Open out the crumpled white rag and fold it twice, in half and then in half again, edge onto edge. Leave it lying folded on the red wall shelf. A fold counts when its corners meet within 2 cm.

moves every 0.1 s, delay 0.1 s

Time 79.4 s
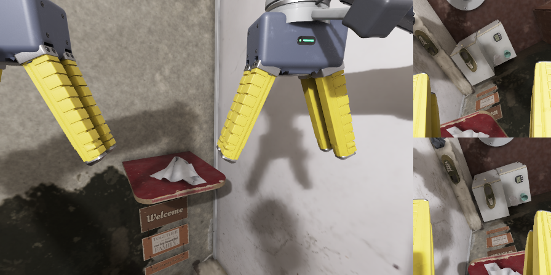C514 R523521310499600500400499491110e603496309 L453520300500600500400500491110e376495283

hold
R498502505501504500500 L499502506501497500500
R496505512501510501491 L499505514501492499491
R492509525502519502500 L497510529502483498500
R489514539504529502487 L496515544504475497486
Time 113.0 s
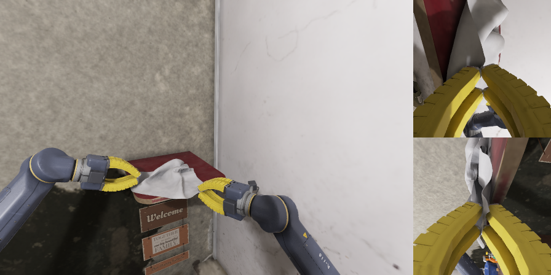C514 R497580398421504561503600498000e590636317 L443571403579534551529406518000e373602307

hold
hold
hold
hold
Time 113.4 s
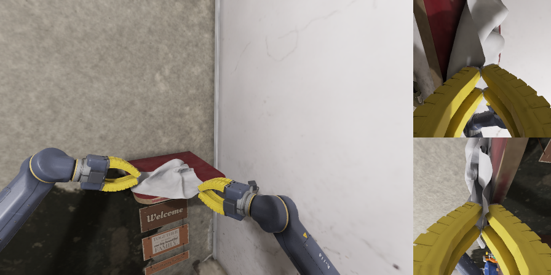C514 R497580398421504561503600498000e590636317 L443571403579534551529406518000e373602307

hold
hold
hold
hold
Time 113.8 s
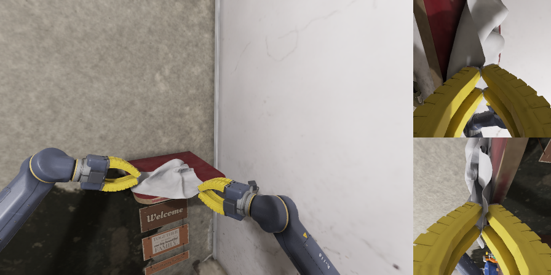C514 R497580398421504561503600498000e590636317 L443571403579534551529406518000e373602307

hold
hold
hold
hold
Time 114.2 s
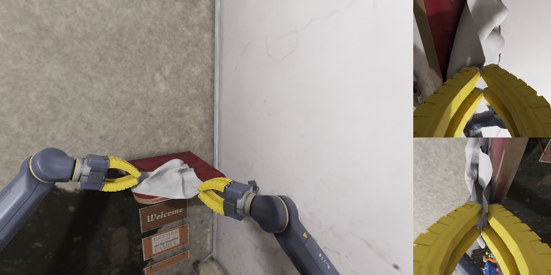C514 R497580398421504561503600498000e590636317 L443571403579534551529406518000e373602307

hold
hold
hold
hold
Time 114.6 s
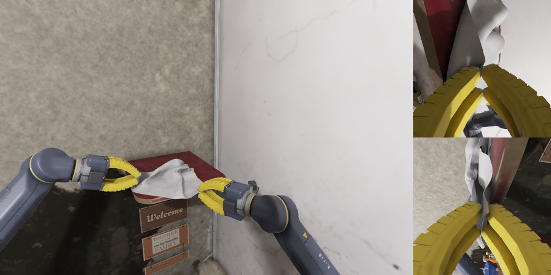C514 R497580398421504561503600498000e590636317 L443571403579534551529406518000e373602307

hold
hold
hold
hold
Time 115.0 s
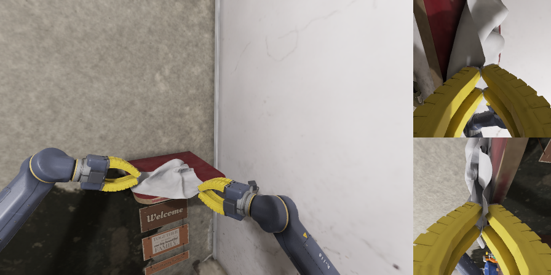C514 R497580398421504561503600498000e590636317 L443571403579534551529406518000e373602307

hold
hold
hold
Re488507498
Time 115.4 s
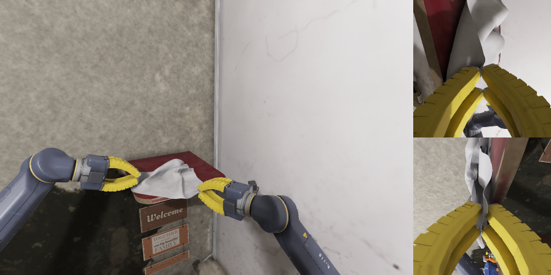C514 R497580398421504561503600498000e590636317 L443571403579534551529406518000e373602307

Re477513496
R499500500e472515496
Re471514496
Re476511496
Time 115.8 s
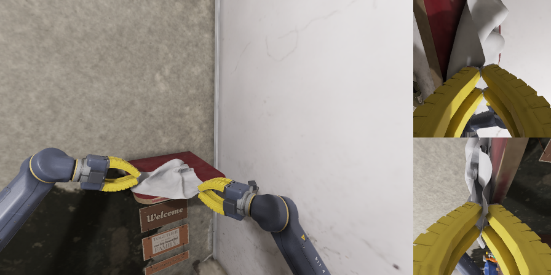C514 R497580398420504561503600498000e582640316 L443571403579534551529406518000e373602307

hold
hold
hold
hold
hold
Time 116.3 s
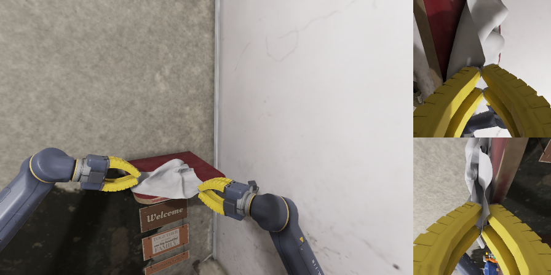C514 R497580398421504561503600498000e576643315 L443571403579534551529406518000e373602307

R501495501500499500500 L501498499499499500500
R501490502500498499500 L503494498499498501500
R502483503499497498500 L505489496498496502500
R502476504499495498500 L507485493498494503500
R504469506499495498500 L507479491497492504500
